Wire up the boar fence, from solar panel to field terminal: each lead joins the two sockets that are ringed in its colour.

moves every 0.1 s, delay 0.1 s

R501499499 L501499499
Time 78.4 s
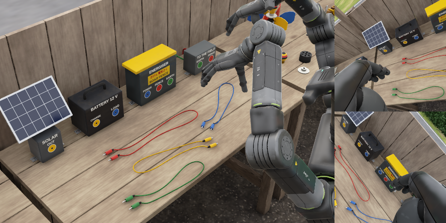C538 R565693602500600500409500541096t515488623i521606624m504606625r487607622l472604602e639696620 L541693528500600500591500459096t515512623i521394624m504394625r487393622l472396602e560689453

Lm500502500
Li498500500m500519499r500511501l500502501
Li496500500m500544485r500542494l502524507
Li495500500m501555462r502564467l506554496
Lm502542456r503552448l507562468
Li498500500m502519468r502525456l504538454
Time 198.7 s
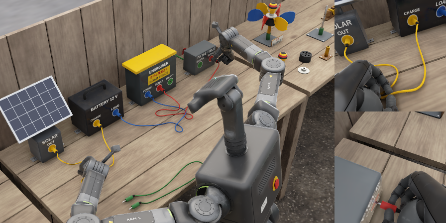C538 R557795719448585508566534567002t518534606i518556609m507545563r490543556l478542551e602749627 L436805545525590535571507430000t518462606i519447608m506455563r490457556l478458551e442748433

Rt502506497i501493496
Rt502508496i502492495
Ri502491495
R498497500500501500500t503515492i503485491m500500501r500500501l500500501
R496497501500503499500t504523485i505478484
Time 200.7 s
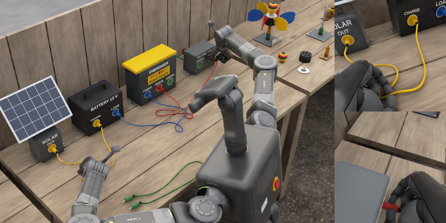C538 R554795721450586510571534562000t515536606i518556609m507545563r490543556l478542551e595747629 L436805545525590535572507430000t518462606i519447608m506455563r490457556l478458551e442748433

hold
hold
hold
R501497498t502514492i503485491 Lt500491495i502509494m500500501r500500501l500500501
Rt499500500i500499500 Lt500498498i501500497m500500504r500502503l501501503
Rt500499500i500501500 Lt499507500i499490499m500501508r500502506l501502507
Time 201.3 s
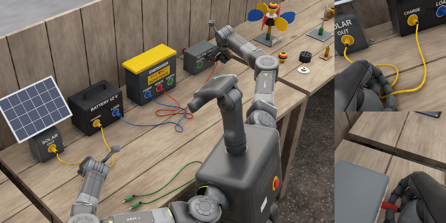C538 R554795721450586509570534563000t516535606i519556609m507545563r490543556l478542551e597747629 L435805545525590535572507430000t518462606i519447608m506455563r490458556l478458551e442748433

R500498498t500498500i500502500 Lt499510502i498487500m500501509r500502509l500502505
Rt500498499i500501499 Lt499512503i498487501m500501508l500501503
R502497498t500497499i500502499 L500497499t500506500i499494500m500500502l500500502
R506492496t500493500i499508499m500499504r500498503l501498502 L500491499i500499500m500500502
R512486492t501496501i499508499m500499506r500499503l500499503 L500481497t500499499
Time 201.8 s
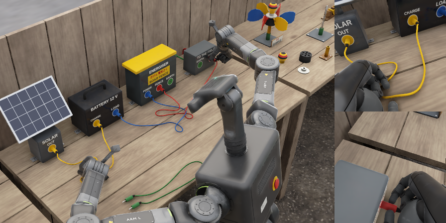C538 R555794720450586509570534563006t516532606i518560609m507545563r490543556l478542551e597747629 L435804545525590535572507430014t517473607i517433608m506457573r490460566l478461558e442748433

R522480479i499505499r500498506l501498506 L499464490500498500500l500500501
R528477465t501501500i500501500m500500506l500500504 L497449481500495500500
R517482449i500499500m500500506 L495443468499490499500e514474471
R498489438r500500502l500500502e538526481 L493446457498485498500l501500501
R481495433r500500502e526523485 L490451451498481497500
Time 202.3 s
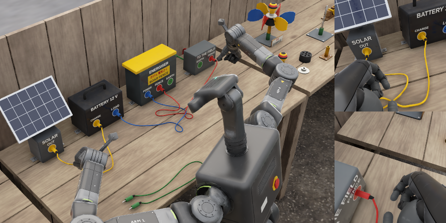C538 R563786705449586510570534563011t517529606i517566608m507544572r490541562l478540557e614753623 L434784536522591536578506437012t517472607i517434608m507457574r490460566l478460559e445741425

R474500433r500500502e517520489 L489456448498478496500
R472500435r500500502l501500501 L489456448498476496500
R472501435 L491456448498475496500
R473500434m500500501l501500501 L491456448498475496500
R472500435r500499501l500499501 L491456449499475496500e518491480
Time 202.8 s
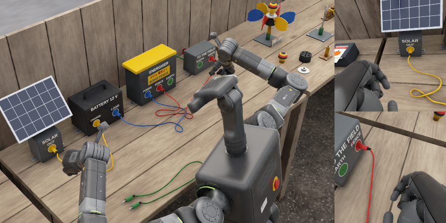C538 R550786674450586510570534563011t517529606i517566608m507544574r490541565l479540559e622761617 L428762512513591541596500471012t517472606i517434608m507457574r490460566l479460560e455735409

R472500434 L489456448499475495500
R472501435 L489456448500477496500
R472500434499498500500 L489456447500480496500
R472501434500497499500 L490457449500482497500
R472501435501492498500 L492466460499488498500
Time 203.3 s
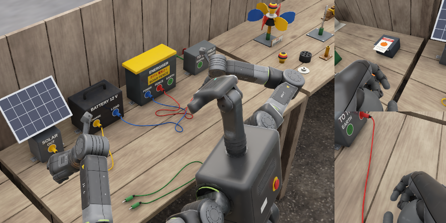C538 R537786643449586510569534564011t517529606i517566608m507544574r490540566l478539560e619758620 L423741487503590543599493508012t517472606i517434608m507457574r490460566l479460560e463732400

R472501435501487497500e466474515 L494476473499493499500
R472501436502483497500e461468515 L496488486499497499500e503496498
R474501440502482497500e457466512
R482501459502487497500e466474508
R491500481 L500499500
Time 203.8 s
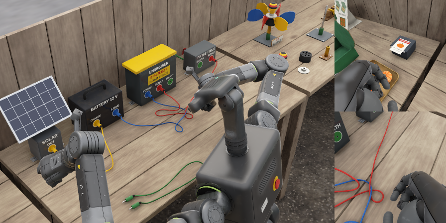C538 R524787613452587503555527579011t517529606i517566608m507544574r490540566l478539560e603745627 L421733477500590543598491517012t517472606i517434608m507457574r490460566l479460560e465731398

hold
hold
hold
R501500499
hold
hold
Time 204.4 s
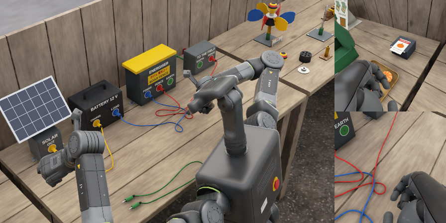C538 R523787611453588502553527581011t517529606i517566608m507544574r490540566l478539560e598741627 L421733477500590543598491517012t517472606i517434608m507457574r490460566l479460560e465731398

hold
R500500499 L501500501
hold
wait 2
R501492500
R501484500
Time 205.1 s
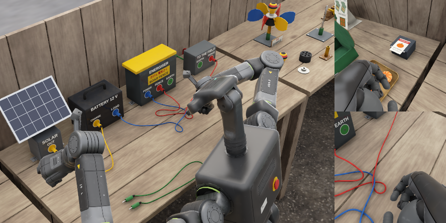C538 R522787611453588502553527581011t517529606i517566608m507544574r490540566l478539560e598741628 L420733478500590543598491517012t517472606i517434608m507457574r490460566l479460560e465731398

R501474500505500497500
R500469500509500494500
R500470499511500493500
R500478499510500494500e483475497
R501487500507500496500e490482497
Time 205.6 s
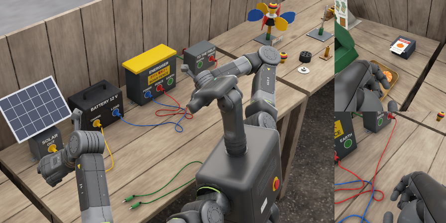C538 R523776611458590510554516583011t517529606i517566608m507544574r490540566l478539560e593735627 L421733478500590543598491517012t517472606i517434608m507457574r490460566l479460560e465731398

Re496491498
hold
hold
hold
R500499499
R497498498501499500500
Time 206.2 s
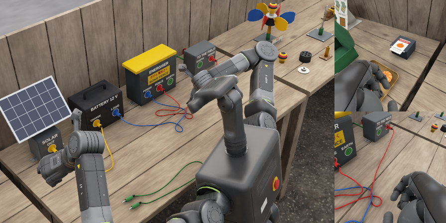C538 R523773612461591515555509583011t517529606i517566608m507544574r490540566l478539560e590730627 L420733478500590543598491517012t517472606i517434608m507457574r490460566l479460560e465731398

R491496497502496500500
R484494494503494500500
R477492490504491500500
R469490485505488500500
R462489480506485500500
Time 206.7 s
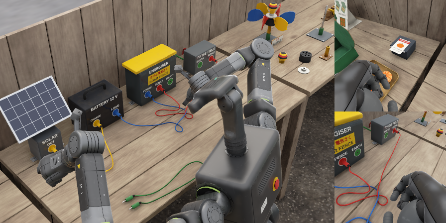C538 R517771609460590516548506587011t517529606i517566608m507544574r490540566l478539560e584726626 L421733478500590543598491517012t517472606i517434608m507457574r490460566l479460560e465731398

R457490473506483500500
R453492465506480500500
R451493456506478500500
R450495448505476500500
R452499441504475500500
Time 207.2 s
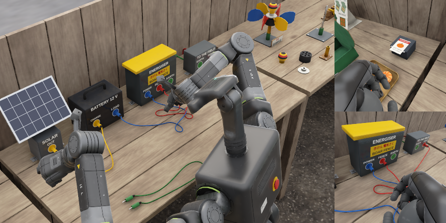C538 R495767595457589513520496598011t517529606i517566608m507544574r490540566l478539560e562716621 L420733478500590543598491517012t517472606i517434608m507457574r490460566l479460560e465731398

R455502434504473500500
R461505428503473500500e444499469
R467507424501473500500e446504466
R474510423500474499500
R481510425500475499500
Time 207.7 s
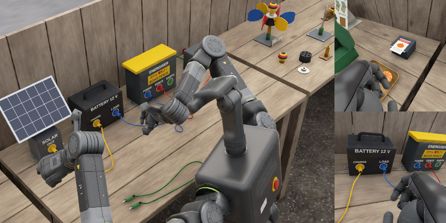C538 R473769562456590499477490597011t517529606i517566608m507544574r490540566l478539560e534713606 L420734478500590543598491517012t517472606i517434608m507457574r490460566l479460560e465731398

R488511429499478499500
R493509436498480499500e468510468
R498508445498483499500e474510472
R501506456499486500500e480509478
R502504468499490500500 L502498501
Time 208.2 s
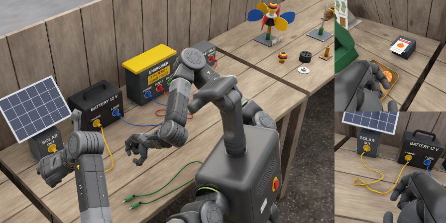C538 R466774528461591483444492583011t517529606i517566608m507544574r490540566l478539560e516716590 L420733478500590543598491517012t517472606i517434608m507457574r490460566l479460560e465731398

R502502480499494500500
R502500491499497500500
hold
hold
R501499501
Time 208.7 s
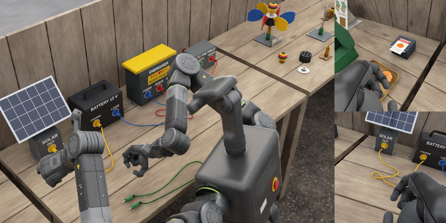C538 R467776518464591478436493577011t517529606i517566608m507544574r490540566l478539560e513718585 L420733478500590543598491517012t517472606i517434608m507457574r490460566l479460560e465731398

hold
hold
hold
R502499501
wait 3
R505507497
R510516492
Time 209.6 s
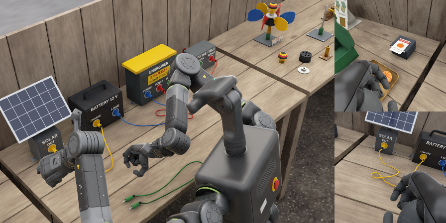C538 R467776519464590478436493577011t517529606i517566608m507544574r490540566l478539560e513718585 L420733478500590543598491517012t517472606i517434608m507457574r490460566l479460560e465731398

R516530486
R519539482e477526477 Le500500500
R521541481e475536475
R519537482e477541478
R514526487e484534483
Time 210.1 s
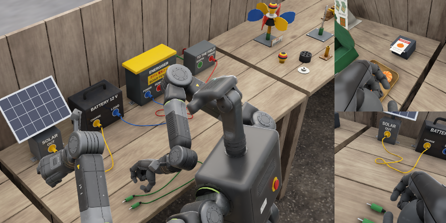C538 R474790512464590478436493577011t517529606i517566608m507544574r490540566l478539560e505727577 L420733478501590543598491517012t517472606i517434608m507457574r490460566l479460560e465731398

R509516492e490526490
R506507497
hold
hold
R501499500
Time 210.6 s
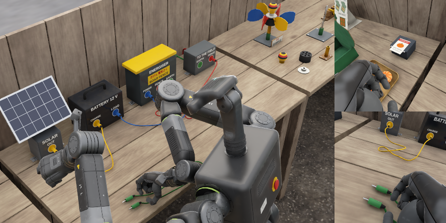C538 R477798508464590478436493577011t517529606i517566608m507544574r490540566l478539560e500738573 L420733478500590543598491517012t517472606i517434608m507457574r490460566l479460560e465731398

hold
R498501499e499506498
R493503497500501500500e496517500
R487507495499502500500e496521496
R483510494499503500500e495522494
R485512495500503501500e496523494
R492516497e496530497
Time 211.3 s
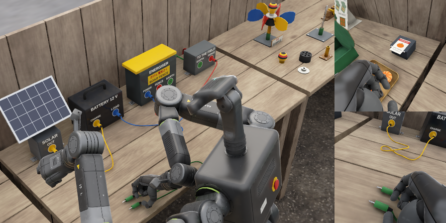C538 R473801506463590478438494578011t517529606i517566608m507544574r490540566l478539560e499744572 L420733478500590543598491517012t517472606i517434608m507457574r490460566l479460560e465731398

R498514499e499528499
R501511500500500500500e499523501
R501506501e500514501
R500504501
Rt499499502
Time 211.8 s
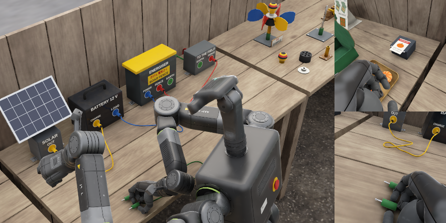C538 R471806505463590479439493579010t518530605i518565608m507544574r490540566l478539560e498755572 L421733478500590543598491517012t517472606i517434608m507457574r490460566l479460560e465731398

Rt499498503
hold
hold
Rt498498503
R500503501t499503502i501496500
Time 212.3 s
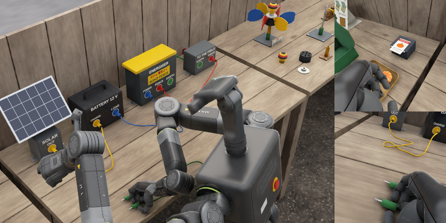C538 R471806505463590479439494579010t518530605i517565608m507544574r490540566l478539560e498756572 L421733478500590543598491517012t517472606i517434608m507457574r490460566l479460560e465731398

Ri500495500
R500502501t499504501i500495500
Ri500495500
Rt499502501i501495500
Ri501495500
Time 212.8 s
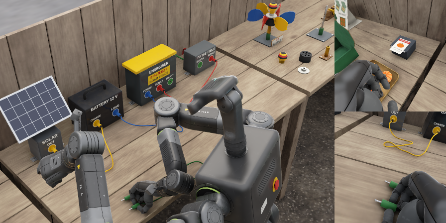C538 R470806505463590479439494579004t518533605i518560608m507544574r490540566l478539560e498756572 L421733478500590543598491517012t517472606i517434608m507457574r490460566l479460560e465731398

Rt499499501i500498499
Rt500504499i501494497m500500498r500501498l501501498
R500499501t500509497i502491495m500500497r500500497
R501492501t500510496i502490494m500500497l501500497
R501481503500501500500m500500497r500500497l500500497
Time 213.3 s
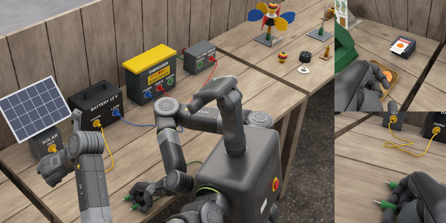C538 R470806505463590479439493579002t519534605i519557608m507544573r490540565l479539559e498756572 L420733478500590543598491517012t517472606i517434608m507457574r490460566l479460560e464731398

R503466507499505499500t500507497i501492496m500500497r500500497e502472502
R506459516497510499500t500504499i501495498m500500497r500500497l501500498e506454507
R512460531496515498500m500500497r500500497l501501498e513443517
R516472545495519497500m500500497l500501498e520447526
R518484553494522497500t500505498i501494497m500500497r500501497l500500498e525453529
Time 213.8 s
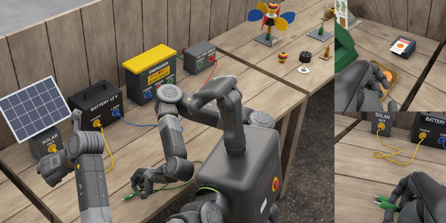C538 R472792511462590481448497586001t518534606i519557608m507544568r491540560l479540554e500740575 L420733478500590543598491517012t517472606i517434608m507457574r490460566l479460560e465731398

R518493555494524497500t500506497i501493496m500500497l500500498e528457529
R518498553494525497500t500507496i501492495m500500497l500501498e531458526
R518498551493526498500t501508496i502491495m500501498r499501499e534460525
R518500550493527499500t501509496i502490495m500501498e531474526
R517499551492527499500t501510495r499501499l500501499e530491532
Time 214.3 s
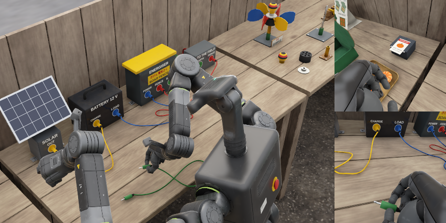C538 R480788536459590486485508599001t518534606i519556608m507544564r490541557l479541551e515719589 L420733478501590543598491517012t517472606i517434608m507457574r490460566l479460560e465731398

R517499550493527500500t501509496i502491495r500501499
R517499550493526500500t501508496i502492495
R517499550493526501500t500504498i500495497r500501499
R516499550493525502500
R517500552494525503500
